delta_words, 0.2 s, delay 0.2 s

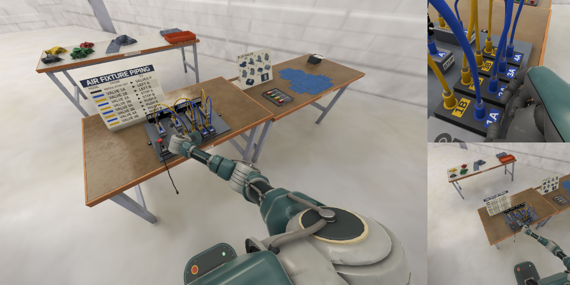R -134 642 553, -28 84 47, 83 -4 56, 15, tips 19 26 106, 17 70 108, 7 43 71, -9 40 61, -21 37 57. Base. Head -23 50. Camera 1562, 0 77 63, 100 0 0

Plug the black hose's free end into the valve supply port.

R right 31 up 50 near 47 tipaway 1 tipleft 2 close 1t499500500i500499500m500500503r500500503l500501501 B500500500 E500499
